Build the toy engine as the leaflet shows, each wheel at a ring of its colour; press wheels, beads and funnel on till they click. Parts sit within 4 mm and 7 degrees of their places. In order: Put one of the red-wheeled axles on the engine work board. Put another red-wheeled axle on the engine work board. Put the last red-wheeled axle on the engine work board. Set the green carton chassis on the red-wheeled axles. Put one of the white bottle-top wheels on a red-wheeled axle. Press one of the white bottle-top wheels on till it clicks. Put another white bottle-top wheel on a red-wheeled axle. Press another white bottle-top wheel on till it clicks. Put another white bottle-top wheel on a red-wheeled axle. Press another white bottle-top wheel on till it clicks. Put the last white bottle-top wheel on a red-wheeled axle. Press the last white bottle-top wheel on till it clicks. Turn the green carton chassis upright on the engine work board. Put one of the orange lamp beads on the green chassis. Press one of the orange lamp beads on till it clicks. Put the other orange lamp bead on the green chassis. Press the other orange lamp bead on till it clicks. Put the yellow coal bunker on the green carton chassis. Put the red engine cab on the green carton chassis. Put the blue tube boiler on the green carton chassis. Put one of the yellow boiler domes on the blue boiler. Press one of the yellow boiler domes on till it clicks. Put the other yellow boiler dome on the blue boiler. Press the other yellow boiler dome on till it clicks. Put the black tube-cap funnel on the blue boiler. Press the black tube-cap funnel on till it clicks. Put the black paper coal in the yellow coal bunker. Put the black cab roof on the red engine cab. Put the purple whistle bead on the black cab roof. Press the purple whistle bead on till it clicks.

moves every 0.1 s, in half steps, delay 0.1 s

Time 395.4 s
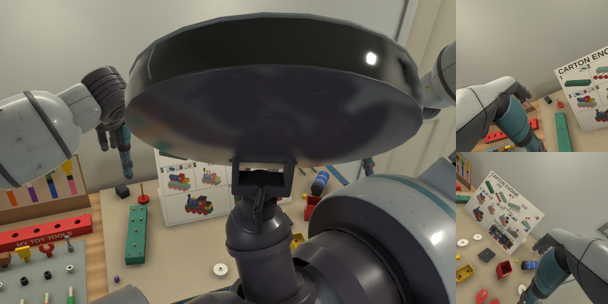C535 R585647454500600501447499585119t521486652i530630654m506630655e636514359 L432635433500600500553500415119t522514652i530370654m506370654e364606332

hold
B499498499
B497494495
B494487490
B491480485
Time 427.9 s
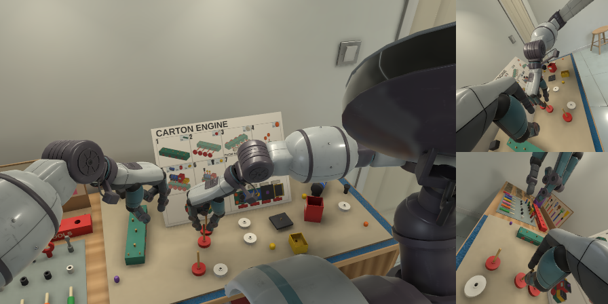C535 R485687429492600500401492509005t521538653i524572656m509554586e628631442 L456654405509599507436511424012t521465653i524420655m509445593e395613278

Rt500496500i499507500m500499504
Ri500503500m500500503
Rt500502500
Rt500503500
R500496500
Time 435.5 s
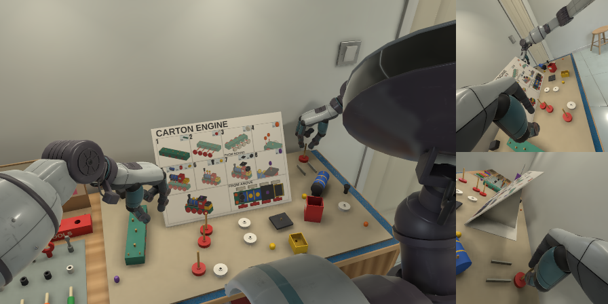C535 R577688535488599501401488509002t522540653i524572655m509554593e654632435 L456654405509599507436511424012t521465653i524420655m509445593e395613278

Rt500504500
Rt500504500
Rt500501500i501496499
Rt500504499i501493498m500500498
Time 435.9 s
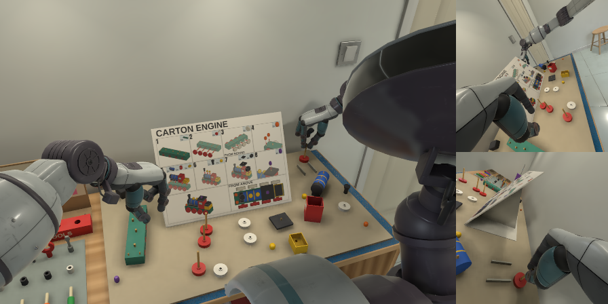C535 R577688535488599501401488509000t522544653i525567656m509554593e654632435 L456654405509599507436511424012t521465653i524420655m509445593e395612278

Rt500505498i501492497m500499496
R500498500t501508498i501492498 L498498501
R500490500m500500496 L492492509501500502500
R500478500m500500496 L481484520502498503500
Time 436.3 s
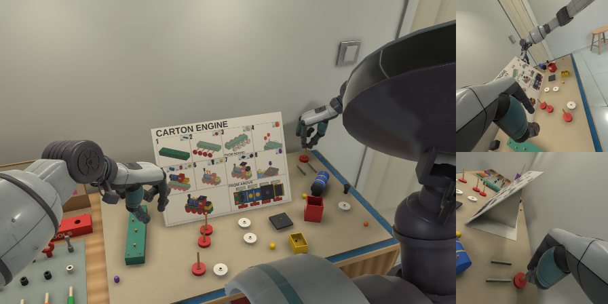C535 R577688535488599501401488509000t521544653i525565655m509553589e654632435 L456654405509599507436511424012t521465653i524420655m509445593e395612278

R500460500m500500496e506478506 L469476534501496506500
R498440501m500500496e507466508 L462470542502496508500
R499414503500498500500 L467472539504496507500
R497398499500496500500m500500497 L476480527503496505500
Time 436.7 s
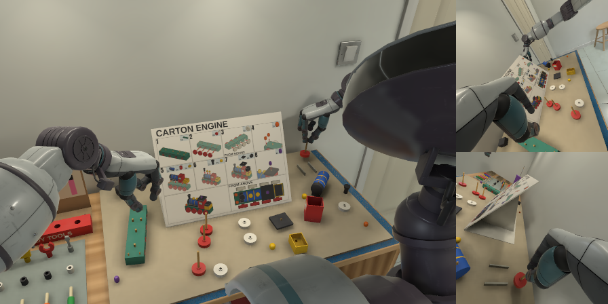C535 R577678536489599501401488509000t521545653i525565655m509554584e656626436 L449648413504600509438509422012t521465653i524420655m509445593e394614284

R497394490t502507498m500501497 L487490514
R494398481500496500500e511456503
R485412462498496501500e521462500 L500500500501500502500
R478426446497496499500e530472492 L502500499
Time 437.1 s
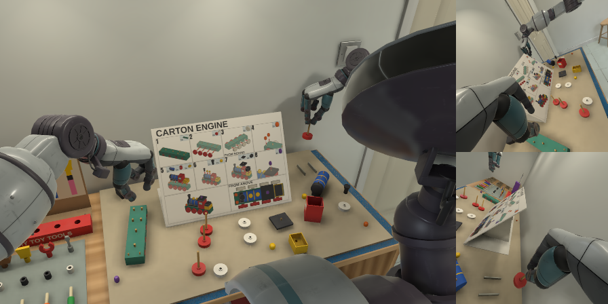C535 R576658534488599501401488507000t521545653i525565655m509554581e657619437 L447647416502600510439509422012t521465653i524420655m509445593e394614286

R469444425499496498500m500501499e543484483 Le499494498
R461452412500496500500t502508498i501492498e548486480
R457460400498496501500m500501498
R457464396497496502500
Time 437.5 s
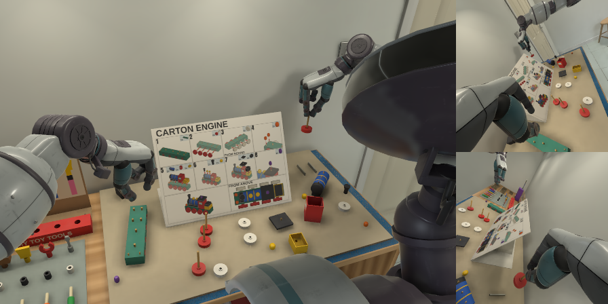C535 R570645519489599501401489504000t521545653i525565655m509555580e666614433 L447646416502599510439509422012t521465653i524420655m509445593e394613286

R457464396498496501500
R458464397498496501500
R456464398498496501500e526488485
R456464398497494502500e521484488
